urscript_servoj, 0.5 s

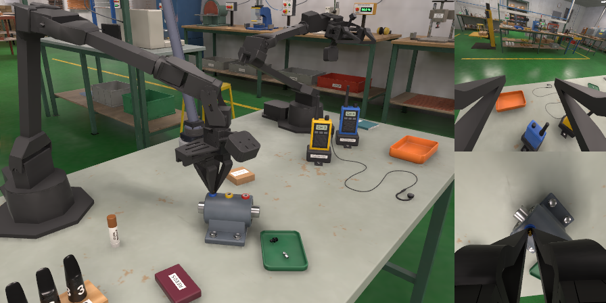R joints 41 12 100 0 67 42, 360 -209 891, 0 0 -100, 2 100 0, 6. L joints -83 -63 143 77 99 104, 258 477 1121, 94 -23 -25, -21 -97 8, 66. Camera 878 -609 1250, -70 59 -39, 65 76 0
servoj([0.7154, 0.2076, 1.7531, 0.0019, 1.1779, 0.7352]) # right
rq_move(232) # right
servoj([-1.4470, -1.1004, 2.4871, 1.3407, 1.7261, 1.8089]) # left
rq_move(0) # left

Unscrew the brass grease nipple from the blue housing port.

servoj([0.7263, 0.2118, 1.7466, -0.0012, 1.1827, -0.2969]) # right
rq_move(255) # right
